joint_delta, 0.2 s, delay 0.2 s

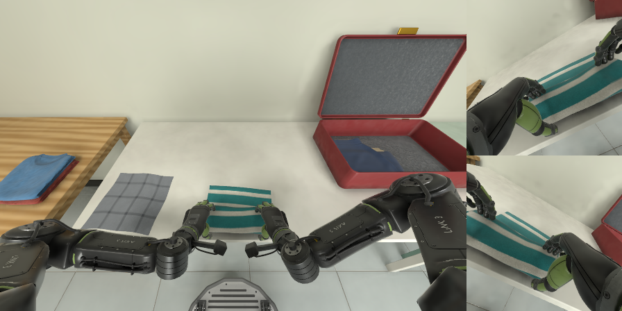R joints 70 38 -127 136 -10 -86 125, 335 -92 44, 23 20 -95, 97 -1 23, 71, tips 15 4 124, 21 90 125, 4 89 125, -13 90 122, -27 90 109. L joints 44 44 -97 135 -13 -82 102, 338 79 46, 22 -20 -96, -98 1 -22, 74, tips 15 -2 124, 21 -91 125, 4 -92 125, -12 -92 122, -27 -91 108. Torso joints 414. Base. Head 0 46. Camera 102 0 625, 70 0 -72, 0 -100 0

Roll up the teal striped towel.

R452515536462488539475485t500508500i500493500m500496500r500494500l500496500 L491496495461497533511490t500490500i500505500m500504500r500507500l499504501 E500499
